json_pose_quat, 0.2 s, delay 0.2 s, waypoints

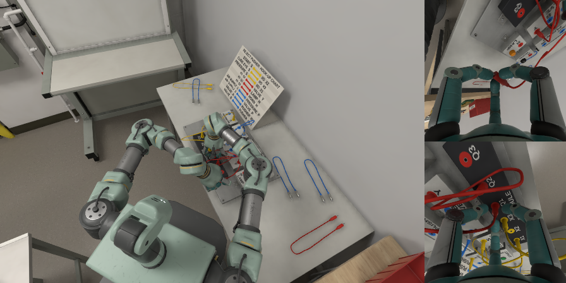R 558 76 67, 0 0 -100, 15 99 0, 30, tips 0 -23 146, 19 11 147, -20 11 146. L 388 -41 160, 30 -39 -87, 86 51 7, 11, tips 0 16 132, 11 -6 131, -10 -6 131. Base. Camera 0 -172 1044, 52 24 -82, 42 -91 0
{"right": {"position": [0.558, 0.076, 0.067], "rotation": [0.000, -0.077, -0.997, -0.002], "gripper": 0.030, "thumb": [0.000, -0.023, 0.146], "index": [0.019, 0.011, 0.147], "middle": [-0.020, 0.011, 0.146]}, "left": {"position": [0.388, -0.041, 0.160], "rotation": [0.237, 0.487, 0.835, -0.097], "gripper": 0.011, "thumb": [0.000, 0.016, 0.132], "index": [0.011, -0.006, 0.131], "middle": [-0.010, -0.006, 0.131]}, "base": [0.000, 0.000, 0.000]}

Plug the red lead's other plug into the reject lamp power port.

{"right": {"position": [0.553, 0.063, 0.167], "rotation": [0.000, -0.077, -0.997, 0.003], "thumb": [0.000, -0.024, 0.147], "index": [0.020, 0.011, 0.147], "middle": [-0.021, 0.012, 0.147]}, "left": {"position": [0.389, -0.041, 0.160], "gripper": 0.000, "thumb": [0.000, 0.007, 0.126], "index": [0.010, -0.001, 0.129], "middle": [-0.011, -0.002, 0.130]}, "base": [0.000, 0.000, 0.002]}
